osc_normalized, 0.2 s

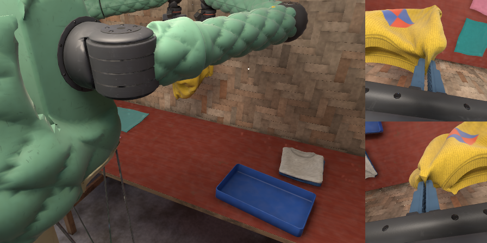R 897 -78 1332, 0 0 -100, -2 100 0, 3. L 894 99 1332, 0 0 -100, -1 100 0, 7. Base. Camera -329 -587 1644, 77 40 -49, 47 -89 0

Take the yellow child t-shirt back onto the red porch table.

[-0.001, 0.003, 0.001, 0.000, 0.000, 0.000, 1.00, -0.001, 0.003, 0.000, 0.000, 0.000, 0.000, 0.90, 0.000, 0.062, -0.001]
